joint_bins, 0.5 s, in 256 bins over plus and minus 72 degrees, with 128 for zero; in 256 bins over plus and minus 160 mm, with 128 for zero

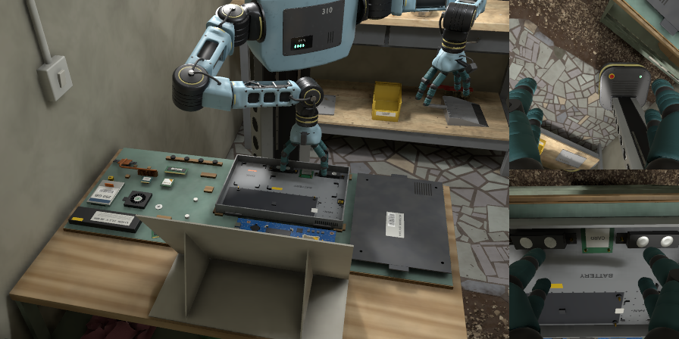R joints 74 48 -94 127 64 -87 26, 381 -140 64, 10 -7 -99, 57 83 0, 99, tips 18 -57 131, 19 58 132, -19 58 132, -19 -58 132. L joints 96 71 -86 121 -84 97 -39, 415 269 219, 0 0 -100, 0 -100 0, 112, tips 19 66 131, 19 -66 131, -19 -66 131, -19 66 131. Torso joints 738. Base. Camera 1407 -665 925, -75 27 -60, 36 93 -3

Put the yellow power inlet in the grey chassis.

126 159 130 143 128 131 130 125 128 146 115 128 114 118 128 114 118 128 144 115 128 128 128 128 128 128 128 255 128 128 128 128 128 128 128 128 128 128 128 128 128 128 128 128
